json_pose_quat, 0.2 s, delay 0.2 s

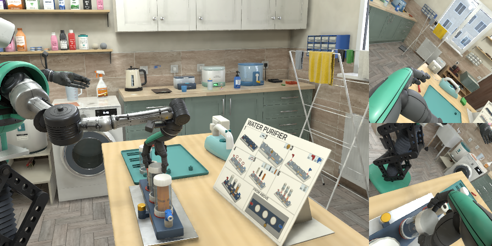R 220 -626 160, 2 -1 -100, 16 99 0, 58, tips 15 10 124, 24 84 126, 6 83 126, -10 40 66, -21 39 59. L 495 95 366, 1 -96 -27, -100 -4 8, 96, tips 15 12 123, 21 -106 124, 4 -106 125, -13 -107 122, -28 -104 102. Base. Camera -580 -1316 570, 79 56 -24, 58 -82 -2
{"right": {"position": [0.220, -0.626, 0.160], "rotation": [0.010, 0.078, 0.997, -0.003], "gripper": 0.058, "thumb": [0.015, 0.010, 0.124], "index": [0.024, 0.084, 0.126], "middle": [0.006, 0.083, 0.126], "ring": [-0.010, 0.040, 0.066], "little": [-0.021, 0.039, 0.059]}, "left": {"position": [0.495, 0.095, 0.366], "rotation": [0.441, 0.590, -0.537, 0.412], "gripper": 0.096, "thumb": [0.015, 0.012, 0.123], "index": [0.021, -0.106, 0.124], "middle": [0.004, -0.106, 0.125], "ring": [-0.013, -0.107, 0.122], "little": [-0.028, -0.104, 0.102]}, "base": [0.000, 0.000, 0.000]}

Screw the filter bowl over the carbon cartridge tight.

{"right": {"position": [0.219, -0.626, 0.161], "rotation": [0.009, -0.012, 1.000, -0.002], "gripper": 0.051, "index": [0.024, 0.077, 0.126], "middle": [0.006, 0.074, 0.126]}}
